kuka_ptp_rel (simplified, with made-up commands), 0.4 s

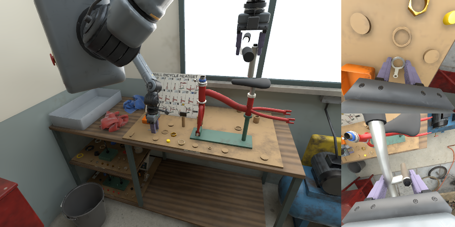R joints 138 30 -132 96 -73 38 -73, 514 -240 539, 0 0 -100, 64 -77 1, 61. L joints 65 35 -126 100 -42 -27 -81, 303 202 25, 0 0 -100, -77 -64 0, 37. Torso joints 521. Base. Camera -79 -694 698, 42 75 -50, 85 -52 -6

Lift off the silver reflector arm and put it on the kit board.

R: GRIP(51.0)
L: PTP_REL {A1 -0.11, A2 -0.05, A3 -0.04, A4 -0.12, A5 0.13, A6 -0.01, A7 -0.07}
L: GRIP(49.6)
